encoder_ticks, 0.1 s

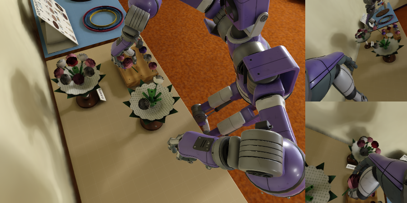R joints 147 21 -101 91 -88 88 -106, 534 -35 308, -26 -6 -96, 96 -14 -25, 39, tips 15 19 124, 24 71 125, 6 74 125, -11 43 56. L joints 101 81 -19 90 106 -109 -22, 396 435 423, 0 0 -100, -77 64 0, 80, tips 15 1 125, 24 -94 125, 6 -94 125, -10 -40 66. Torso joints 375. Base. Camera 531 625 984, -9 -55 -83, -99 15 0
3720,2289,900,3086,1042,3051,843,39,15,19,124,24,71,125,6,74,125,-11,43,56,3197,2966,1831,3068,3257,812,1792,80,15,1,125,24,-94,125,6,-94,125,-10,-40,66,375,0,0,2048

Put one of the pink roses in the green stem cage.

3688,2188,937,2935,1084,3053,717,24,16,40,119,23,61,123,5,63,122,-11,43,55,3197,2966,1831,3068,3258,813,1792,80,15,0,125,23,-94,126,6,-94,125,-10,-40,66,375,0,0,2048
